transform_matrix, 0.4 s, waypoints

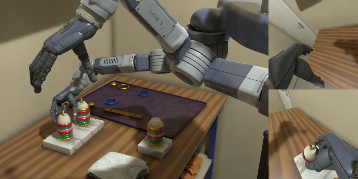R 492 -516 107, 7 61 -79, 99 -12 0, 35, tips 16 13 125, 15 82 125, 6 44 66, -10 42 58, -22 41 53. L 513 -39 452, 0 0 -100, -100 0 0, 96, tips 15 12 123, 21 -106 124, 4 -106 125, -13 -107 122, -28 -104 102. Base. Camera 571 643 721, -27 -88 -40, -95 30 -1
right matrix: 0.092 0.993 0.073 0.492 0.782 -0.118 0.612 -0.516 0.616 0.000 -0.787 0.107; gripper: 0.035; thumb: 0.016 0.013 0.125; index: 0.015 0.082 0.125; middle: 0.006 0.044 0.066; ring: -0.010 0.042 0.058; little: -0.022 0.041 0.053
left matrix: 0.000 -1.000 -0.002 0.513 -1.000 0.000 0.002 -0.039 -0.002 0.002 -1.000 0.452; gripper: 0.096; thumb: 0.015 0.012 0.123; index: 0.021 -0.106 0.124; middle: 0.004 -0.106 0.125; ring: -0.013 -0.107 0.122; little: -0.028 -0.104 0.102
base: 0.000 0.000 0.000

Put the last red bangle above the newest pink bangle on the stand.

right gripper: 0.043; thumb: 0.016 0.007 0.125; index: 0.015 0.087 0.125; ring: -0.011 0.042 0.059; little: -0.021 0.041 0.052
left matrix: 0.000 -1.000 -0.002 0.513 -1.000 0.000 0.001 -0.039 -0.001 0.002 -1.000 0.452
